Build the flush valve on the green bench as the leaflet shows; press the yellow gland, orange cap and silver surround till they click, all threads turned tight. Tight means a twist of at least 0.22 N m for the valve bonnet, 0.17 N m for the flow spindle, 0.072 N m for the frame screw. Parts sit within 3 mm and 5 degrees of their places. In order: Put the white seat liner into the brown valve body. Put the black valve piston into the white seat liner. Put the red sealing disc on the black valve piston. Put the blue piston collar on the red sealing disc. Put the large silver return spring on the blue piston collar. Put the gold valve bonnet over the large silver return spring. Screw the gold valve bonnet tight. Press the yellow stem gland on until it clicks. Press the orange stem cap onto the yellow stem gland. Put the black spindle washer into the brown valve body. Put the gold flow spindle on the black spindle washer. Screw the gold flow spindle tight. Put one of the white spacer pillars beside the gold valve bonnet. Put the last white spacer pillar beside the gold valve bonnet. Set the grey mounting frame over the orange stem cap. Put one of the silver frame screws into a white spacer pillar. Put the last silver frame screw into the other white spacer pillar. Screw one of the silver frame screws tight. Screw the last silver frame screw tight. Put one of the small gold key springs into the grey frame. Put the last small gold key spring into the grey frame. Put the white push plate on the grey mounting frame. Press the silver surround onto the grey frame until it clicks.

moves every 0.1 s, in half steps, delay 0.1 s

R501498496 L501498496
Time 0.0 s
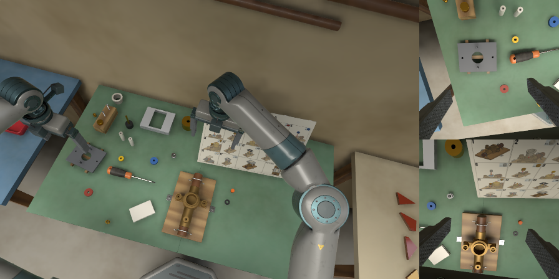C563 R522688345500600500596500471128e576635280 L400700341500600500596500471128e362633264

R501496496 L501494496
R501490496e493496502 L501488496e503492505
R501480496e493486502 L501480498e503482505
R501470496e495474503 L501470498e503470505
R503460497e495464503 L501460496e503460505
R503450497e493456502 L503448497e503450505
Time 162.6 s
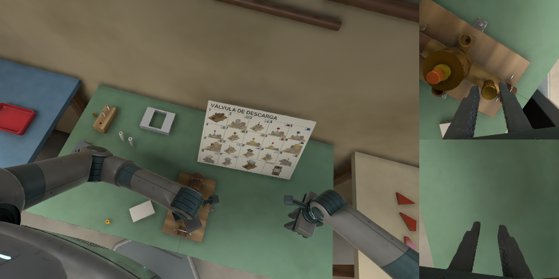C563 R595726285500600500547500588030e624612220 L502740288500600500552500414034e427692321

hold
hold
L498498500500498500500
hold
L498498498500502500466
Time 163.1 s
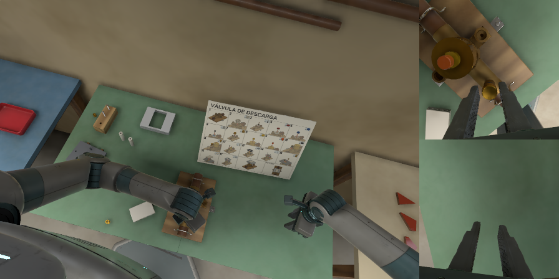C563 R595726285500600500547500588030e624612221 L502740288500600500568500426034e425696316

L498498498500536500500
L498498498500582500500
L496498499500620500500
L496498499500638500500
L496498499500646500500
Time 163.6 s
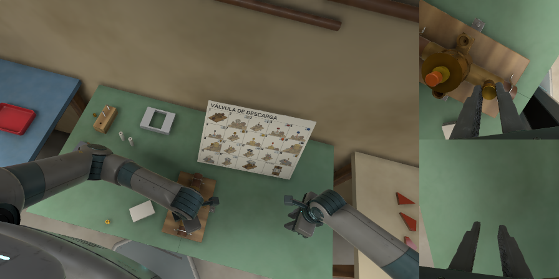C563 R595726285500600500547500588030e624612221 L502740288500600500531500405023e427691322

L496498499500648500500
L496498499500648500500
L496498499500648500500e543414570
L496498499500650500500
L496498499500650500500
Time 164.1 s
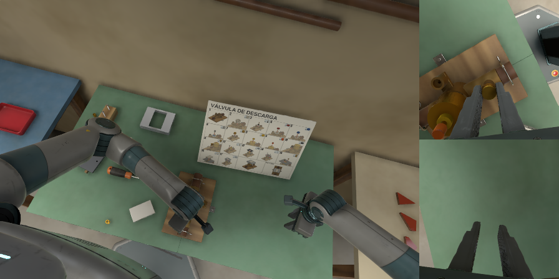C563 R595726285500600500547500588030e624612220 L502740288500600500435500424024e433677337

L496498499500648500500
L496498499500648500500
L496498499500648500500
L496498499500650500500
L496498499500650500500
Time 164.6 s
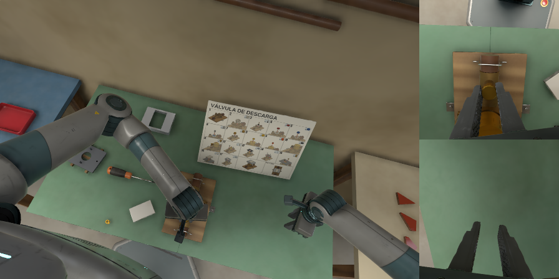C563 R595726285500600500547500588030e624612220 L502740288500600500401500516024e442660347

L496498499500648500500
L496498499500648500500
L498498498500648498500
L498498498500650498500
L498498498500648500500
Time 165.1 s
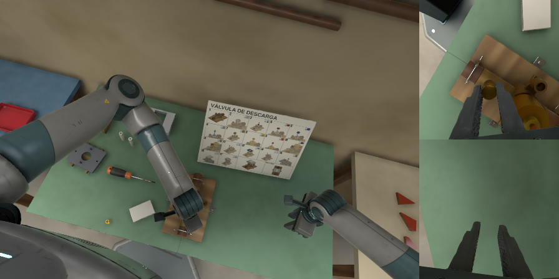C563 R595726285500600500547500588030e624612220 L502740288500600500462500593024e453644351

L496498499500648500500
L496498499500642500510
L496498499500576500500
L498498500500488500500
L498498500500410500500
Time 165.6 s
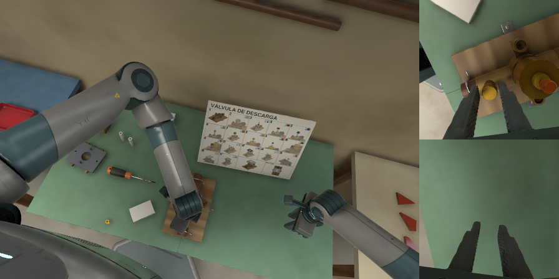C563 R595726285500600500547500588030e624612220 L502740288500600500544500590034e463629350

L498498500500370500500
L498498500502356500500
L498498498502354500500
L498500498502352500500e441586495
L498500498502352500500
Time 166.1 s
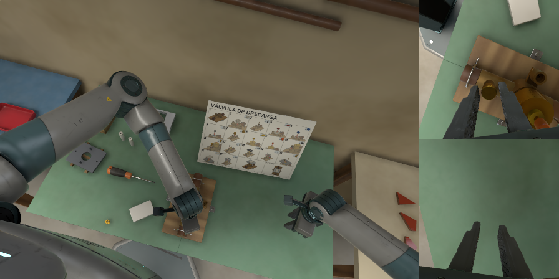C563 R595726286500600500547500588030e624612220 L502740288500600500460500592034e455640351

L496500499500352500500
L496498501502352500500
L496498501502350500500
L498498500502350500500
L498500498502350500500
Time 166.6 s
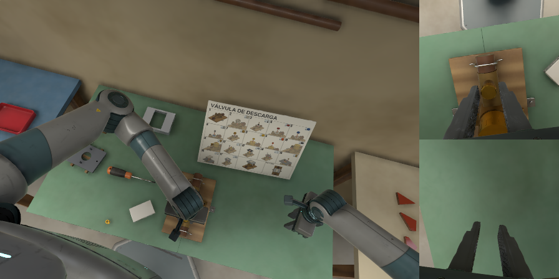C563 R595726285500600500547500588030e624612220 L502740288500600500401500513034e444657348

L498500498502352500500
L498500498502352500500
L498500498500352500500
L498498498500352500500
L496500501502352500500
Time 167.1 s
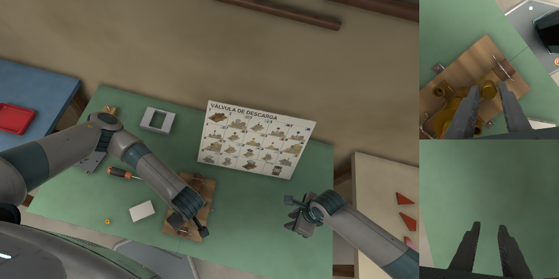C563 R595726285500600500547500588030e624612220 L502740288500600500437500422034e435673340

L496500501502352500500
L496500499502352500500
L498498498502350500500
L498498498500354500500
L496498499500388500500
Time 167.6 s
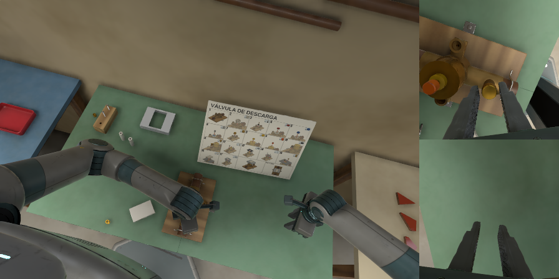C563 R595726285500600500547500588030e624612220 L502740288500600500534500406034e428689325

L496500499500432500500
hold
hold
hold
hold
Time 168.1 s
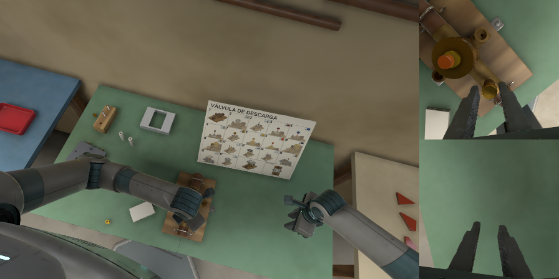C563 R595726285500600500547500588030e624612221 L502740288500600500568500427034e425696316

L498498498502546500466e513474538
L498498498502592500500
L498498500500628500500
L498498500500642500500
L498498500500648500500
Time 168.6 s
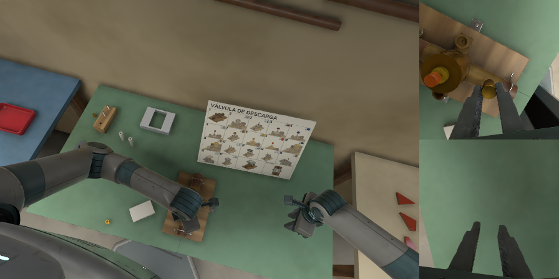C563 R595726285500600500547500588030e624612220 L502740288500600500528500404024e427691323

L498498500500650500500
L498498500500650500500
L498498498500650500500
L498498498500650500500
L498498498500650500500
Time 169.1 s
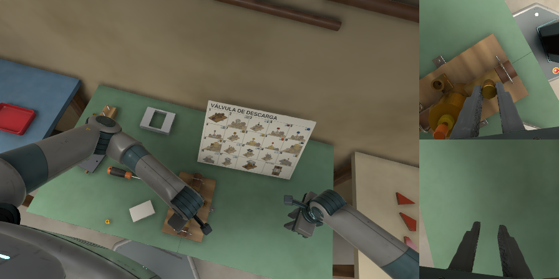C563 R595726285500600500547500588030e624612220 L502740288500600500432500427024e434676338

L498498498500648500500
L498498498500648500500
L498498498500648500500
L498498498500648500500
L498498498500648500500
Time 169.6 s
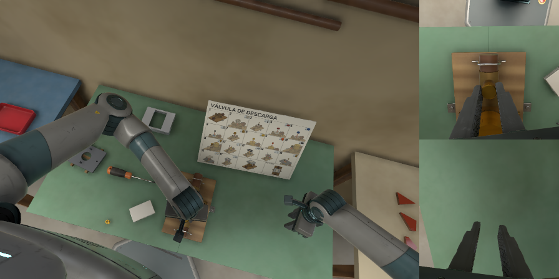C563 R595726285500600500547500588030e624612220 L502740288500600500402500520024e443660347

L496498499500648498500
L496498499500650498500
L496498499500650500500
L496498499500650500500
L496498499500648500500
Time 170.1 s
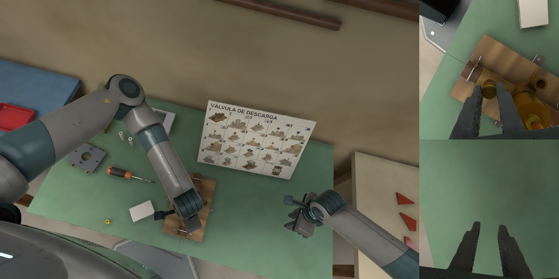C563 R595726285500600500547500588030e624612220 L502740288500600500467500594024e453643351

L496498499500648500500
L496498499500634500510
L496498499500560500500
L496498501500474500500
L498498500500406500500
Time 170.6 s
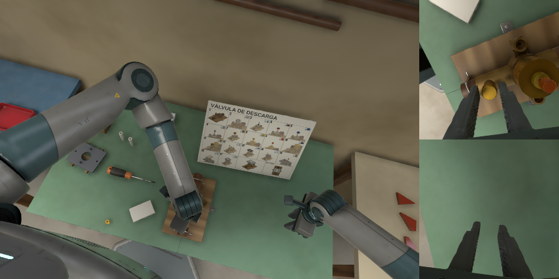C563 R595726285500600500547500588030e624612220 L502740288500600500544500590034e463629350

L498498500500374500500
L498500498502364500500
L498500498502362500500
L498500498502360500500
L498498500502360500500
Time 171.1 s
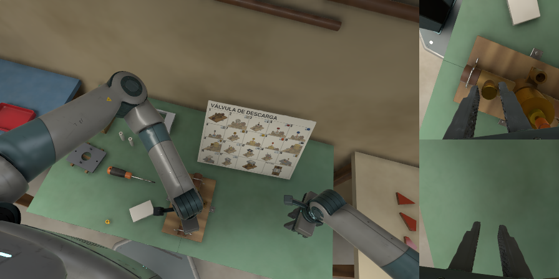C563 R595726285500600500547500588030e624612220 L502740288500600500462500592034e455640351

L496498499500360500500
L496500501500360500500
L496500499500360500500
L498500500502360500500
L498500498502360500500
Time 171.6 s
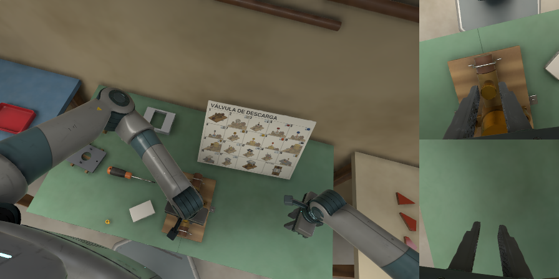C563 R595726285500600500547500588030e624612220 L502740288500600499402500521034e445655349

L498500498502360500500
L498498498502360500500
L496498501502360500500
L498498500502360500500
L498500498500360500500
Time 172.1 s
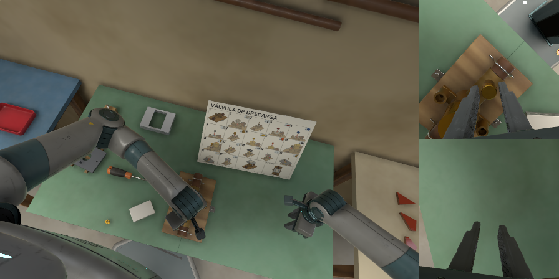C563 R595726285500600500547500588030e624612220 L502740288500600500427500431034e436671342

L496500499500360500500
L496500499500360500500
L496500499502360500500
L498500498502366500500
L498500498502402500500
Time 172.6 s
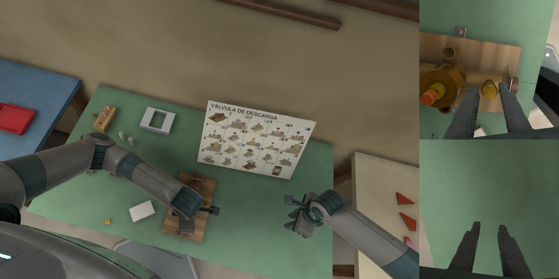C563 R595726285500600500547500588030e624612220 L502740288500600500515500401034e429686329

L498500498500444500500
hold
L498498500
hold
hold
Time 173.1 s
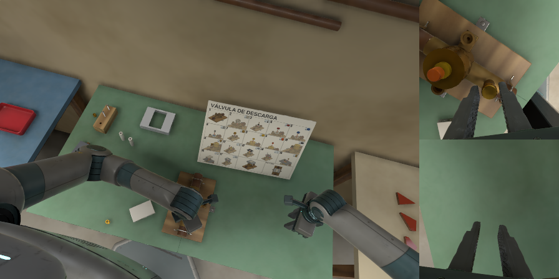C563 R595726285500600500547500588030e624612220 L502740288500600500547500412034e426692322

L498498498502546500466
L498498498502592500500
L498498500500628500500
L498498500500642500500
L498498500500646500500
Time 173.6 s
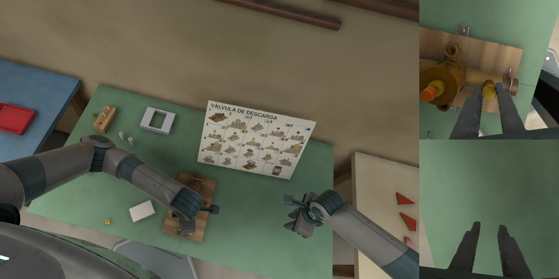C563 R595726285500600500547500588030e624612220 L502740288500600500502500400024e428687328

L498498498500648500500
L498498498500648500500e544414566
L498498498500650500500
L498498498500650500500
L498500498500644500500
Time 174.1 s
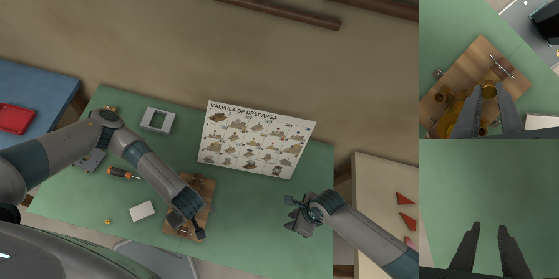C563 R595726285500600500547500588030e624612220 L502740288500600500416500446024e436671341

L498498498500618500500
L498498498500588500500
L496498499500566500500
L496498499500554500500
L496498499500550500500
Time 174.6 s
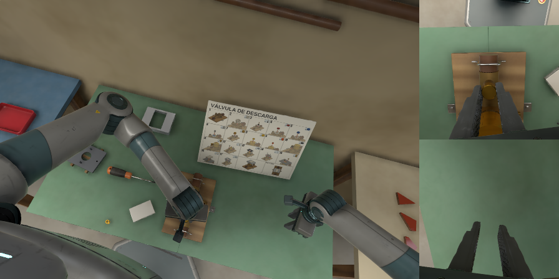C563 R595726285500600500547500588030e624612220 L502740288500600500401500514024e443659348

L496498499500550500500
L496498499500556500500
L496498499500562500500
L496498499500568500500
L496498499500570500500
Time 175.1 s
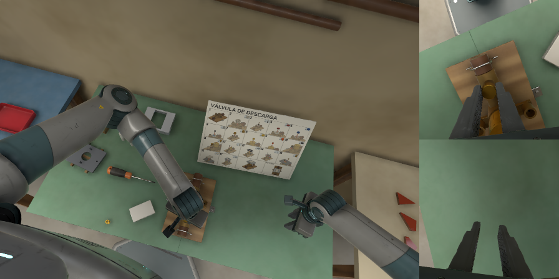C563 R595726285500600500547500588030e624612220 L502740288500600500414500550024e447653349

L496498499500572500500
L496498499500572500500
L496498499500572500500
L496498499500572500500
L496498499500572500500
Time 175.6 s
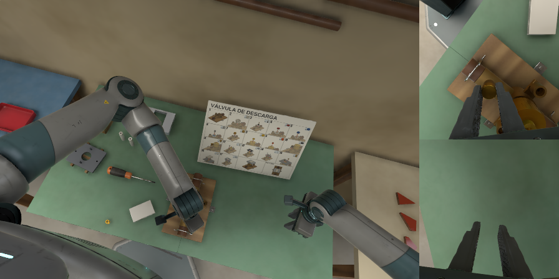C563 R595726285500600500547500588030e624612220 L502740288500600500448500585024e452645351

L496498499500570500500
L498498498500486500500
hold
hold
hold
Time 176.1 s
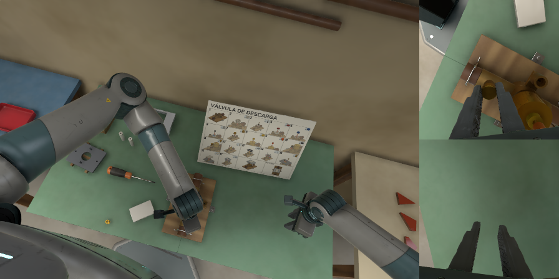C563 R595726285500600500547500588030e624613220 L502740288500600500459500591024e454642351

hold
L498498500500510500500
L498498500500522500500
L498498500500534500500
L498498500500536500500
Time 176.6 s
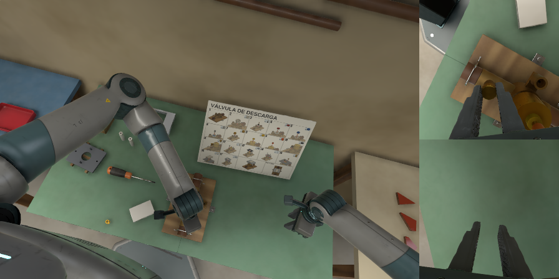C563 R595726285500600500547500588030e624612220 L502740288500600500462500592024e454642351

hold
L498498500500516500500
hold
hold
hold
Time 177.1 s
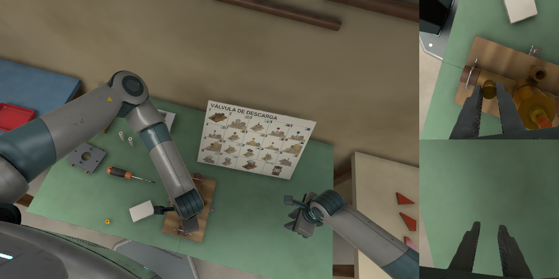C563 R595726285500600500547500588030e624612220 L502740288499600500475500597024e456640351

hold
L498498498502516498500
L498498498502530498500
L498498498500530500500
L498498498500520500500
hold
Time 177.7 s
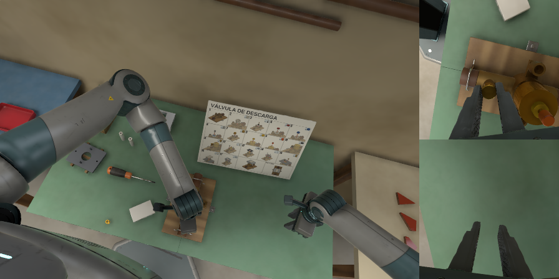C563 R595726285500600500547500588030e624612220 L502740288500600500487500599024e457638351

hold
hold
L496498499500502500511
hold
hold
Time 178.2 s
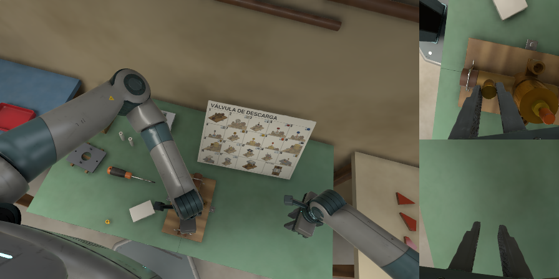C563 R595726285500600500547500588030e624612220 L502740288500600500489500599035e458637351

hold
L498494498
L498474498
L497448503
L484420518500494498500
L466408541500486498500
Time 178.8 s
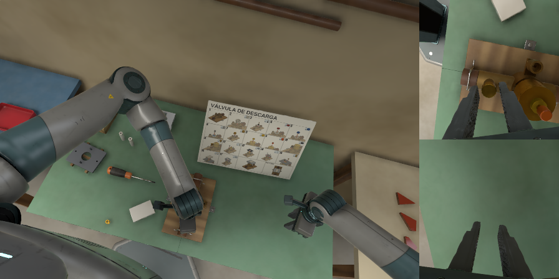C563 R595726285500600500547500588030e624612220 L502737288500600500489500599035e458635352

L444428568500476500500
L424460591500468500500
L413492604500464500500
L411512611500462500500
L409522611500462502500
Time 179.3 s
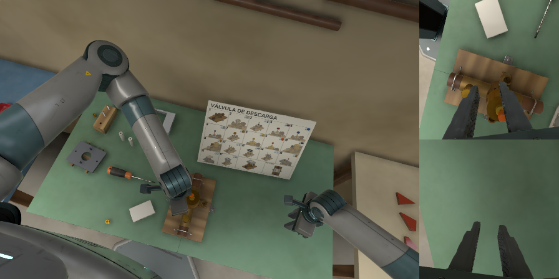C563 R595726285500600500547500588030e624612220 L492725302501600500474500597035e442625362

L409524611500460502500
L409524613502460500500
L407526614502460500500
L407526614502462500500
L407526614500462500500
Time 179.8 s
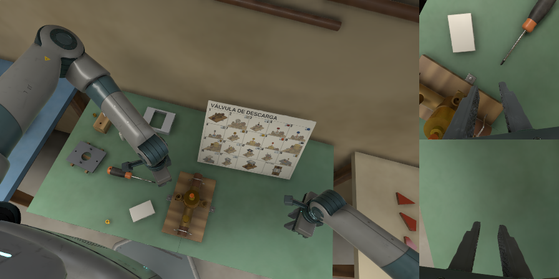C563 R595726285500600500547500588030e624612220 L475730324501600500449500586035e413623368

L407524614500462500500
L409526613500460500500
L409526613502460500500
L409526613502460502500
L409524611502462500500
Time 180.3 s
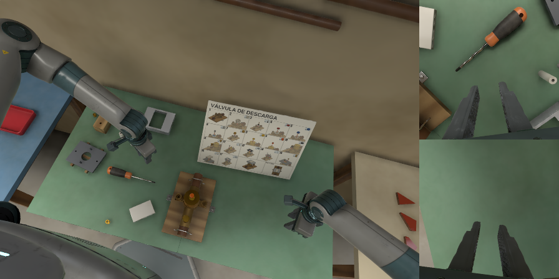C563 R595726285500600500547500588030e624612220 L457735347500600500428501569035e388622368

L410524609500464500500
L423520594500468500500
L439516574500474500500
L461508544
L480504521502492500500
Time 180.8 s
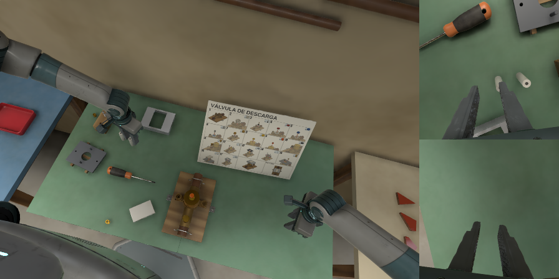C563 R595726285500600500547500588030e624612220 L441740368500600499413501550035e373621364

hold
hold
hold
L498514498
L498530498
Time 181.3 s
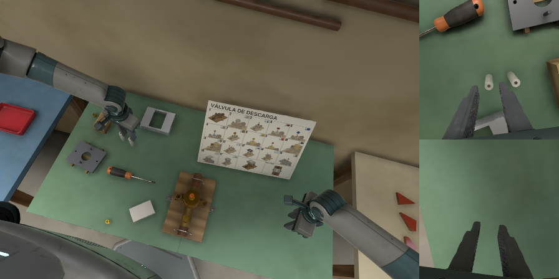C563 R595726285500600500547500588030e624612220 L439741371501600500412500547035e372621364

L500542498500500502500
L500546498
L500540498
L497534497
L498520498
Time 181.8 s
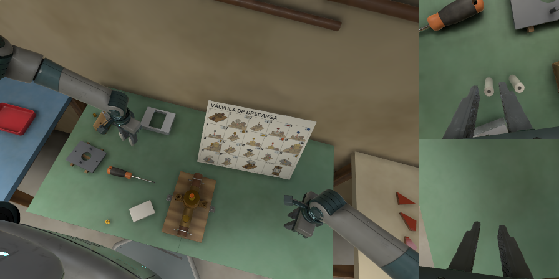C563 R595726285500600500547500588030e624612220 L439748370499600500412499547035e374626364

hold
hold
hold
L498500498500500500466
hold
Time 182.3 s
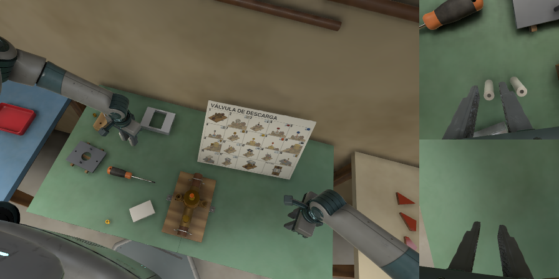C563 R595726285500600500547500588030e624612220 L439751370500600500412499547035e375628363

hold
L500498498
hold
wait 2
L500474498
L505448497500498498500
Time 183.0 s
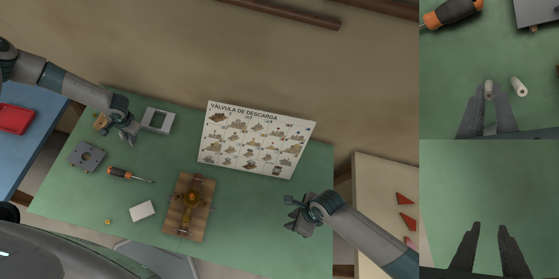C563 R595726285500600500547500588030e624612220 L439751370499600500412499547015e375628363

L524418488500490498500e498452509
L548404477500480498500
L578414464500468500500
L602434454500460500500
L617458446498454500500
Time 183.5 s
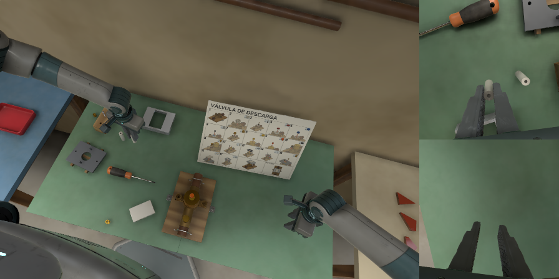C563 R594726285501600500547500588030e624612220 L445737368501600501408500539015e376620365

L625470445500452500500
L626478442500450500500e619518516
L626480442500450500500
L626480442500450500500
L623480439500450498500
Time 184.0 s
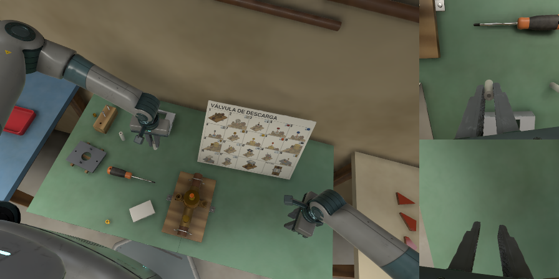C563 R595726285500600500547500588030e624613220 L470731357500600500400500507015e396623368

L619478436500450498500
L611478429500450498500
L603478421500450500500
L597478412500450500500e609516481
L587476404502450500500e604514478
